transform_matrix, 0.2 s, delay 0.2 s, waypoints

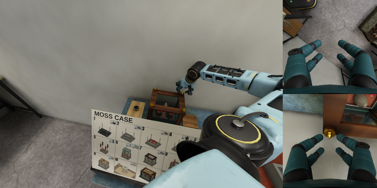R 359 -611 222, 28 -28 -92, 69 72 -1, 29, tips 19 -22 131, 19 23 131, -19 22 131, -19 -22 131. L 444 392 298, 1 0 -100, 10 100 0, 36, tips 19 26 131, 19 -26 131, -19 -26 131, -19 26 131. Base. Head -39 44. Camera 116 -52 699, 56 -45 -70, -62 -78 0
right matrix: -0.663 0.695 0.279 0.359 0.636 0.719 -0.280 -0.611 -0.395 -0.008 -0.919 0.222; gripper: 0.029; thumb: 0.019 -0.022 0.131; index: 0.019 0.023 0.131; middle: -0.019 0.022 0.131; ring: -0.019 -0.022 0.131
left matrix: -0.995 0.097 0.005 0.444 0.097 0.995 -0.001 0.392 -0.005 -0.001 -1.000 0.298; gripper: 0.036; thumb: 0.019 0.026 0.131; index: 0.019 -0.026 0.131; middle: -0.019 -0.026 0.131; ring: -0.019 0.026 0.131
base: 0.000 0.000 0.000
head: -0.675 0.769

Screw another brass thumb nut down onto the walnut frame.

right matrix: -0.906 -0.232 0.354 0.363 -0.230 0.972 0.049 -0.597 -0.356 -0.037 -0.934 0.220; gripper: 0.028
left matrix: -0.995 0.097 0.005 0.443 0.097 0.995 -0.001 0.393 -0.005 -0.001 -1.000 0.297; ring: -0.019 0.025 0.131
base: 0.000 0.000 -0.001
